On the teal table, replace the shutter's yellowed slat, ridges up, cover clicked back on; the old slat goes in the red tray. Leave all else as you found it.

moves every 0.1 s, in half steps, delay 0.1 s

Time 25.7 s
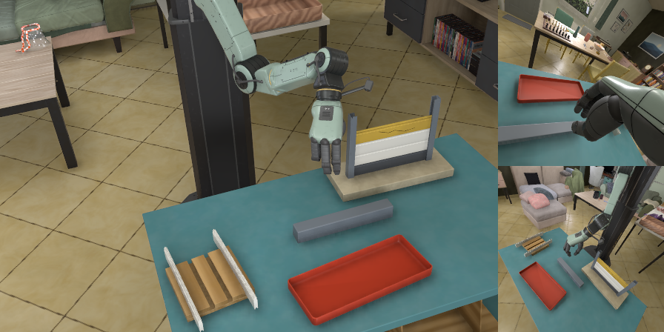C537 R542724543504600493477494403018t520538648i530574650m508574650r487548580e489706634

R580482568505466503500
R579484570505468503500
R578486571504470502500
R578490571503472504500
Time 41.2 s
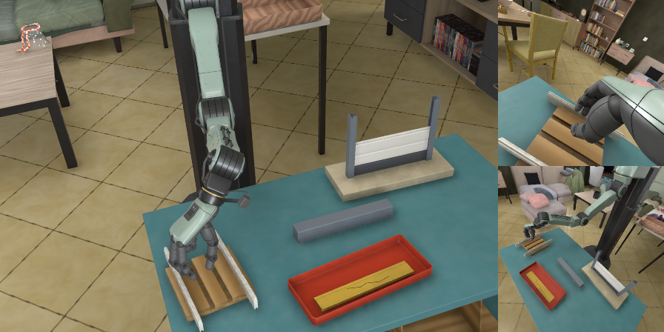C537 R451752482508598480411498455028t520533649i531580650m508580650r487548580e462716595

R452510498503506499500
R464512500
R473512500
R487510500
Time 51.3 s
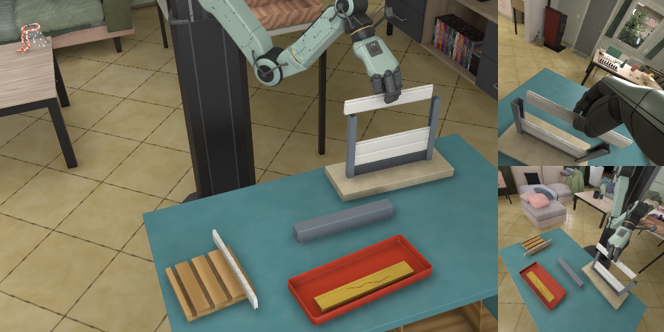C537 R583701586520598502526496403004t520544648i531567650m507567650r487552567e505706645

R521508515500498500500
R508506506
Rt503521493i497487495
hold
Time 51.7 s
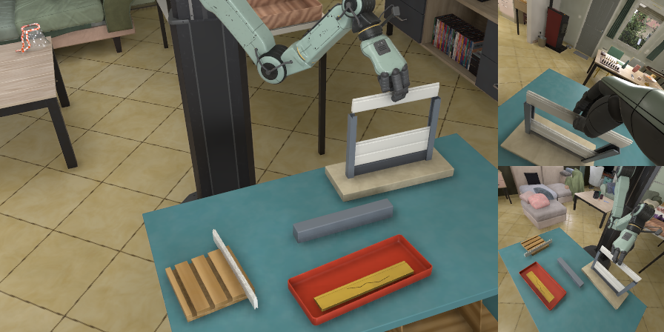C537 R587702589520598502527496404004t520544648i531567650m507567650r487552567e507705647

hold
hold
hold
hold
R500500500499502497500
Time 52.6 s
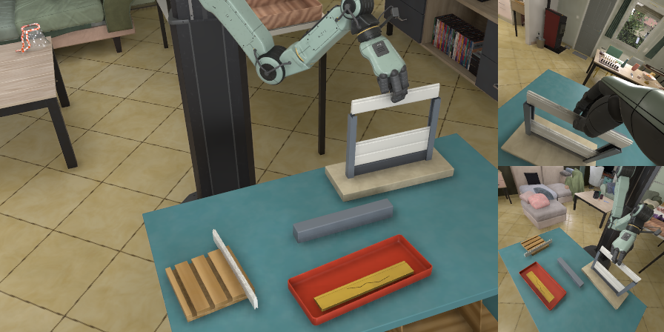C537 R587704589522597501525496403004t519544649i530567650m507567650r487552567e506706647

R498516499
R500524500
R500532500
R499544502
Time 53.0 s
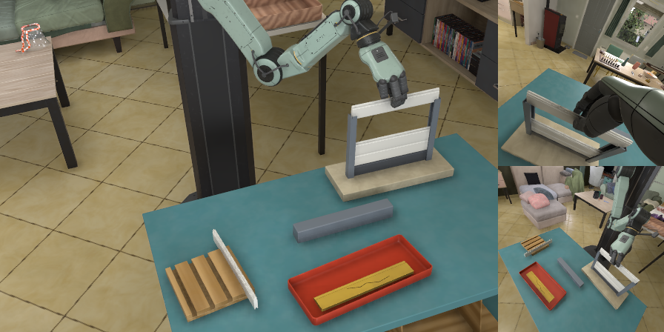C537 R587708589523597502524496403004t519544649i530567650m507567650r487552567e504708648

R500552500498500499500
R500558500
R500558500
R499554502
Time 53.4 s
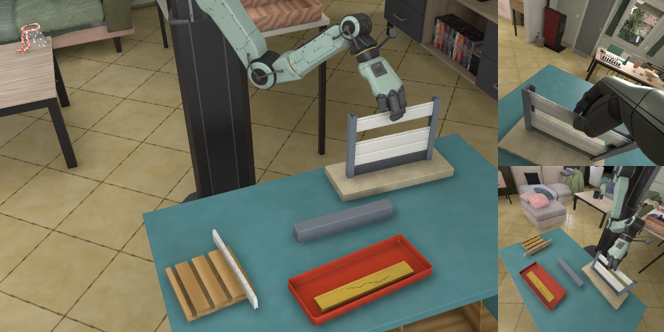C537 R587720589523597501524496403004t519544649i530567650m507567650r487552567e499712651

R500544500
R500530500
R500518500
hold
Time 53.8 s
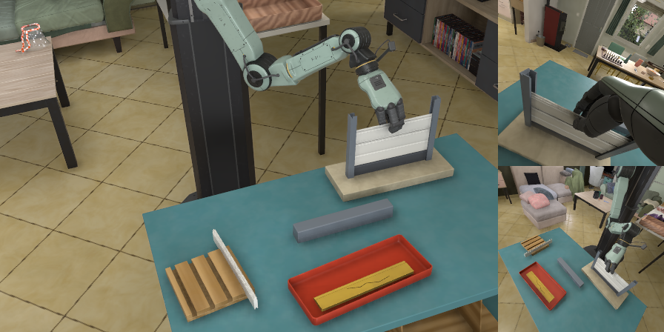C537 R587728589523597501524495403004t519544649i530567650m507567650r487552567e495714653

R500502500
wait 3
Rt501511497i499493498m500495498
Rt499500500i500499500m500499500
Rt500499500i500501500m500501500
hold
Rt500500499i500501500m500501500
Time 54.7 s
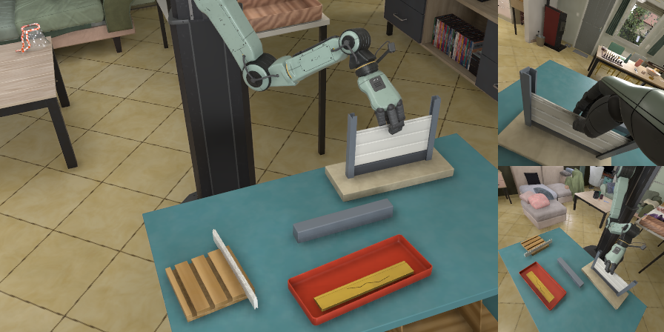C537 R587729589524597501524495403007t519542649i530568651m507568650r487552567e495715653

Ri500501500m500501500
Rt500496500i499505500m500505500r500500501
Rt501495500i500507499m500506500r500498506
Rt501496500i501505499m500504500r500497508
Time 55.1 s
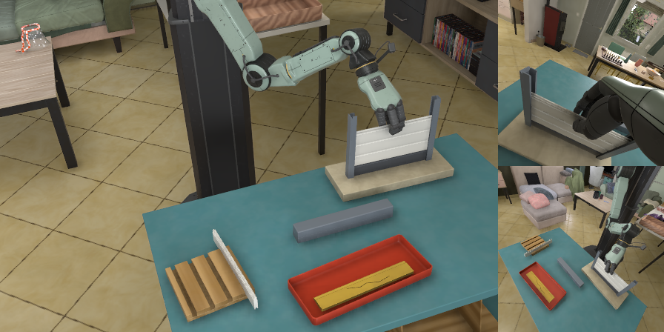C537 R587729589523597501524495403012t519540649i530571651m507572650r487551568e495715653

Rt501499500m501501500r500497508
R498494499r500499506
R498484499t500501500r500500504
R498472499r500500503
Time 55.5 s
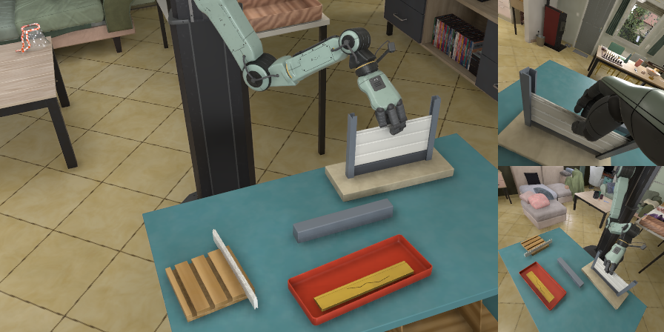C537 R587728589523597501524495403018t520537649i531575650m508574650r487548577e495715653

R498464499
R494468490r500500501
R488478480502502501500
R477486466502506501500
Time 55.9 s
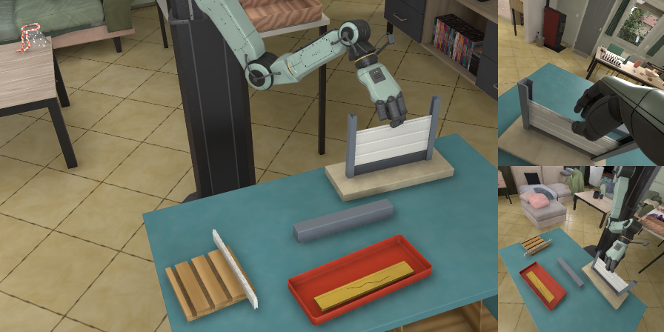C537 R586722587523597501524495403017t520538649i531575650m508574650r487548580e497713651

R463490450500510500500
R450496436500514500500
R438502428500520500500
R430506421500524500500
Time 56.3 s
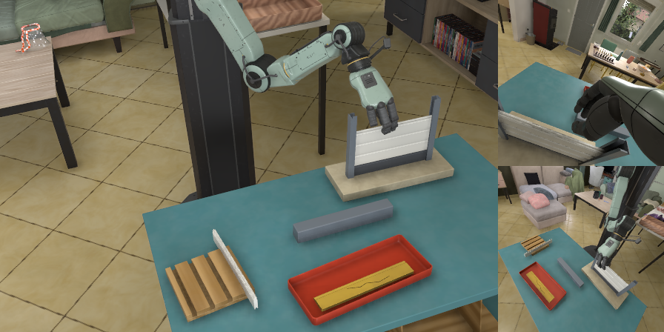C537 R577720575524597500515496401017t520538649i531575650m508574650r487548580e496712647

R427510422502528501500
R427512424502530501500
R426514426499532502500
R424518429499534502500
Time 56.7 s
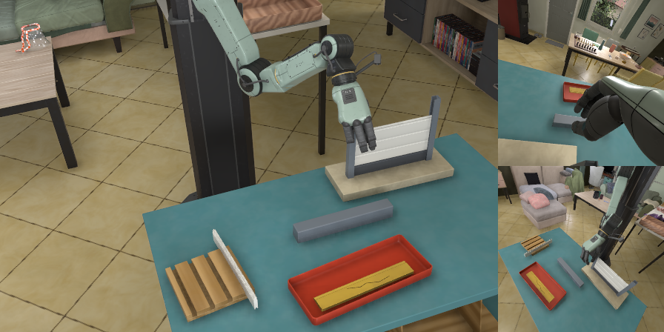C537 R561722558523597496494498400017t520538648i531575650m508574650r487548580e491712641

R423518431502534501500
R424520434502534501500
R423522436499536502500
R424522438499536502500
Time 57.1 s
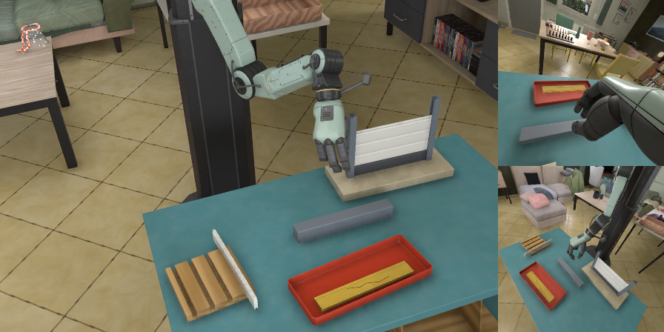C537 R544727543521597492468499405017t520538648i531575650m508574650r487548580e487712636

R425522439500536500500
R423524440502536501500
R420526441502536501500
R417526442499536502500
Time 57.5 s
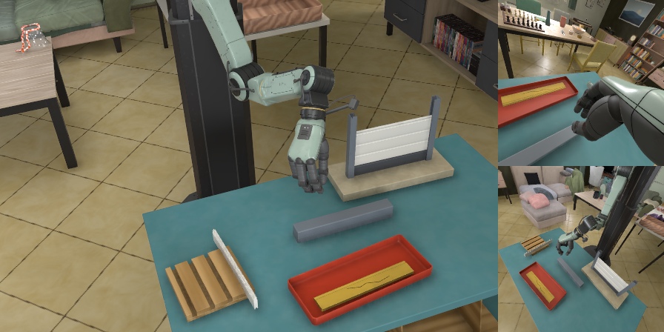C537 R527732529518598487443500418017t520538648i531575650m508574650r487548580e484710630

R416530444501534503500
R416530444502532501500
R416530444500532500500
R417532446500530500500
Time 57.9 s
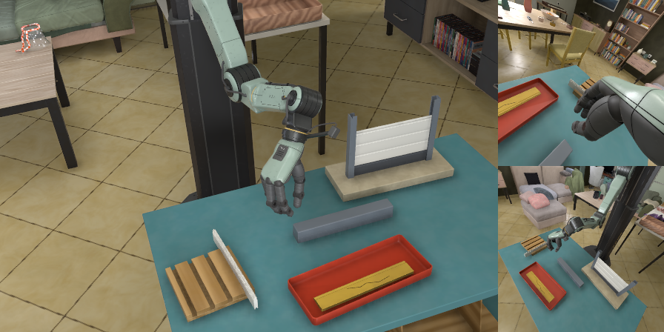C537 R508739516514598485424501435017t520538648i531575650m508574650r487548580e481706622

R416532448499528502500
R417532451499526502500
R418534454502522501500
R428530461500516500500
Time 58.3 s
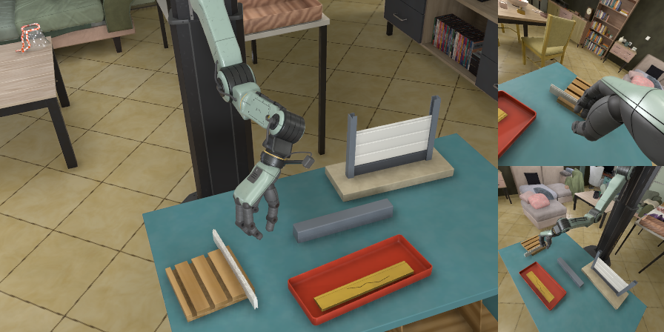C537 R489746505510598483412501452017t520538648i531575650m508574650r487548580e477701614

R443524471499512502500
R454522476499508502500
R457520478
R462520483
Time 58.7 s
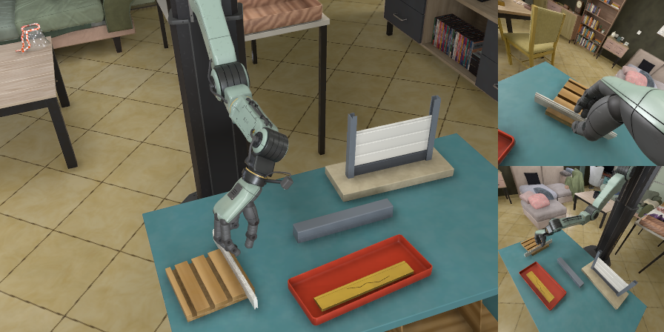C537 R477752498508598482409500459017t520538648i531575650m508574650r487548580e473697607

R473518486
R484512492
hold
hold
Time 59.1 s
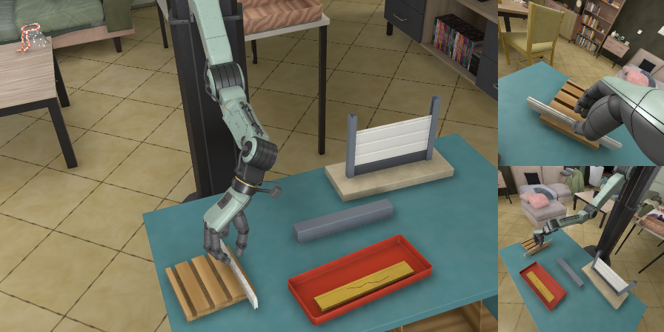C537 R471755496508598482409500459017t520538648i531575650m508574650r487548580e470695605

hold
hold
hold
R500504500
R500506500
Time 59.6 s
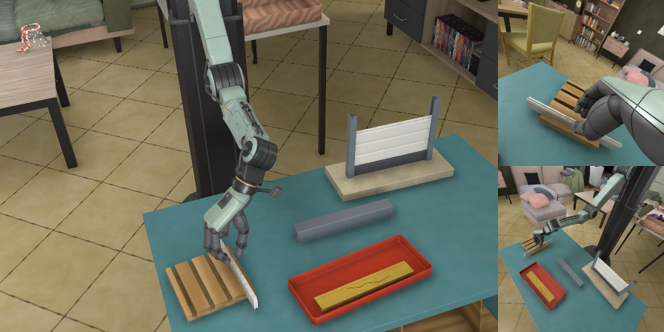C537 R472755496508598482409500459017t520538648i531575650m508574650r487548580e470695605

R500508500500498500500
R500510500
R500520500
R500526500
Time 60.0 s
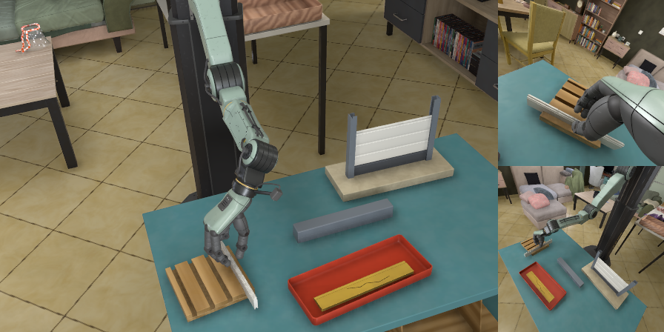C537 R472758496508598482409500458017t520538648i531575650m508574650r487548580e470695605

R502526501
R502520501
R500510500
hold
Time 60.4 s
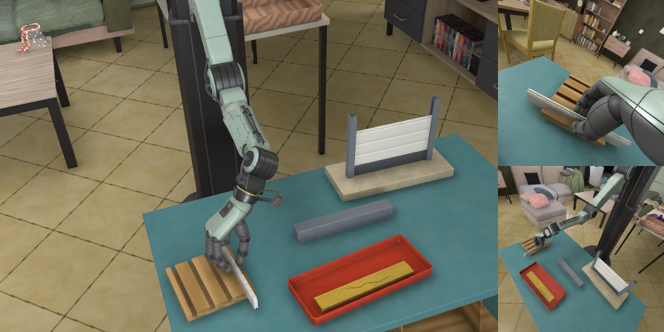C537 R472763496508598482409500458017t520538648i531575650m508574650r487548580e470695605

R500500500
hold
Rt500501500i500499500m500498500
Rt500504500i500496500m500495500
Rt500504500m500495500
Rt500504500i500496500m500495500
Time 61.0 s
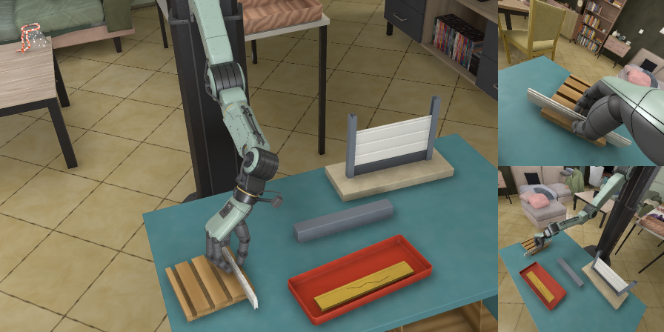C537 R472763496508598482409500458014t520539649i531573650m508572650r487548580e470695604

Rt500504500i500495500m500495500
Rt500504500m500499500
Rt500499500i500495500
Rt500504498i499498499m499496498
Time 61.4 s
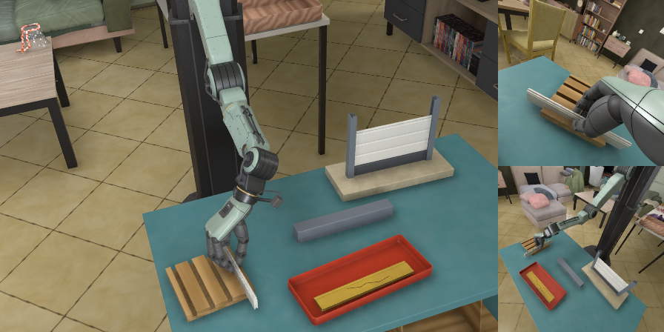C537 R472763496508598482409500458007t520542649i531568650m509568651r487548580e470695604

Rt501512496i499495498m499492497r500500497
Rt502521493i498492497m499489496r500500496
R500498500t502523492i498491496m499489495
R500490500r500500496
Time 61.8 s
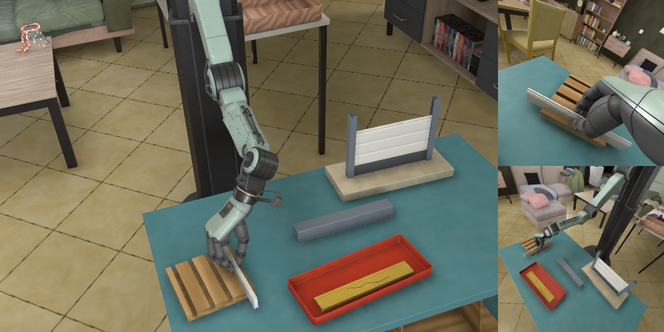C537 R472763496508598482409500458004t520543648i531567650m508567650r487548577e470695605

R500478500
R500470500r500500497
R502466501r500501497
R509470505
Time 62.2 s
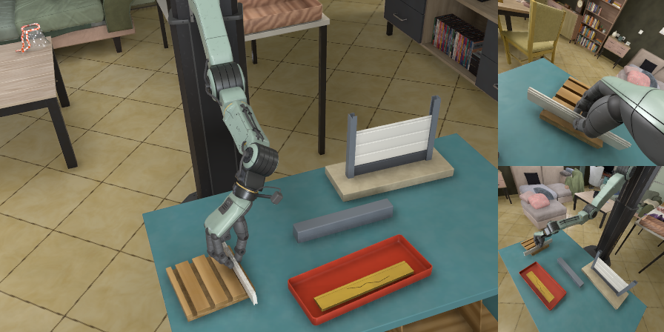C537 R472759496508598482409500458004t519544648i530567649m508567650r487548573e470695605

R518474509t502521493r500501497
R528472516500496500500
R537466524500490500500i498490497r500501497
R551458533500486500500
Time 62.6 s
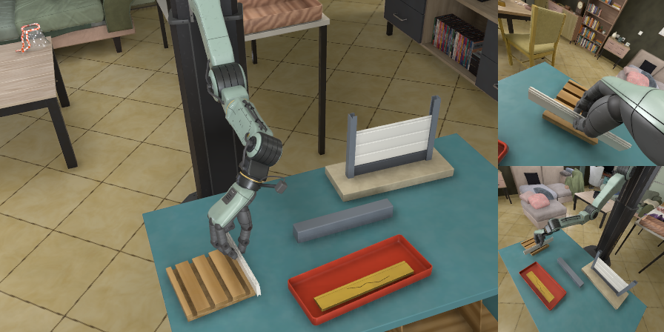C537 R476752498509598482410500457004t520544648i530568649m507567650r487550570e471697607

R564448542500482500500
R570446547500478500500r499502499
R574450549500476500500
R575450552500472500500
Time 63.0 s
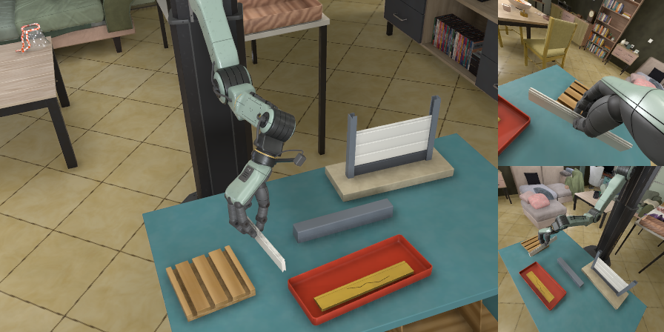C537 R489742506511598483416500445004t520544649i530568650m507567650r487551568e475703615

R575452554502470501500
R575454554500470500500
R575456554500468500500
R576458557500466500500
